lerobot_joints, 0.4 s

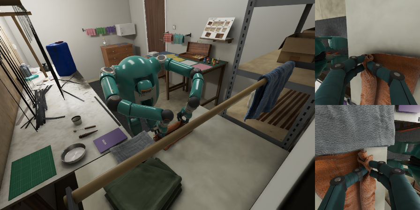R joints 83 32 -79 68 -76 95 49, 436 -89 867, -43 -2 -90, -90 -4 43, 0, tips 0 -7 143, 12 11 146, -12 9 145. L joints 82 40 -81 76 -73 92 53, 424 126 868, -43 -1 -90, 90 4 -43, 1, tips 0 6 143, 12 -11 146, -12 -13 147. Torso joints 486. Base. Camera 1040 -444 1554, -72 43 -54, 54 84 -5
{"right_j1.pos": 83.3, "right_j2.pos": 31.8, "right_j3.pos": -78.7, "right_j4.pos": 67.9, "right_j5.pos": -75.5, "right_j6.pos": 95.2, "right_j7.pos": 49.4, "right_grip.pos": 0, "right_thumb_x.pos": 0.0, "right_thumb_y.pos": -7.3, "right_thumb_z.pos": 142.9, "right_index_x.pos": 11.5, "right_index_y.pos": 10.6, "right_index_z.pos": 145.6, "right_middle_x.pos": -11.5, "right_middle_y.pos": 9.4, "right_middle_z.pos": 145.2, "left_j1.pos": 82.3, "left_j2.pos": 39.8, "left_j3.pos": -80.7, "left_j4.pos": 75.8, "left_j5.pos": -73.1, "left_j6.pos": 92.2, "left_j7.pos": 53.4, "left_grip.pos": 1, "left_thumb_x.pos": 0.0, "left_thumb_y.pos": 6.3, "left_thumb_z.pos": 142.5, "left_index_x.pos": 11.5, "left_index_y.pos": -11.0, "left_index_z.pos": 146.3, "left_middle_x.pos": -11.5, "left_middle_y.pos": -12.6, "left_middle_z.pos": 146.7, "t1.pos": 485.8, "forward.pos": 0.0, "left.pos": 0.0, "turn_left.pos": 0.0}

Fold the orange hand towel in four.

{"right_j1.pos": 81.8, "right_j2.pos": 34.0, "right_j3.pos": -78.7, "right_j4.pos": 73.9, "right_j5.pos": -74.6, "right_j6.pos": 94.7, "right_j7.pos": 52.8, "right_grip.pos": 0, "right_thumb_x.pos": 0.0, "right_thumb_y.pos": 10.5, "right_thumb_z.pos": 132.9, "right_index_x.pos": 11.5, "right_index_y.pos": -5.4, "right_index_z.pos": 138.1, "right_middle_x.pos": -11.5, "right_middle_y.pos": -4.8, "right_middle_z.pos": 138.1, "left_j1.pos": 80.9, "left_j2.pos": 41.6, "left_j3.pos": -80.5, "left_j4.pos": 81.2, "left_j5.pos": -72.1, "left_j6.pos": 91.4, "left_j7.pos": 56.6, "left_grip.pos": 0, "left_thumb_x.pos": 0.0, "left_thumb_y.pos": -10.6, "left_thumb_z.pos": 133.4, "left_index_x.pos": 11.5, "left_index_y.pos": 6.6, "left_index_z.pos": 138.0, "left_middle_x.pos": -11.5, "left_middle_y.pos": 6.1, "left_middle_z.pos": 138.5, "t1.pos": 485.9, "forward.pos": 0.0, "left.pos": 0.0, "turn_left.pos": 0.0}
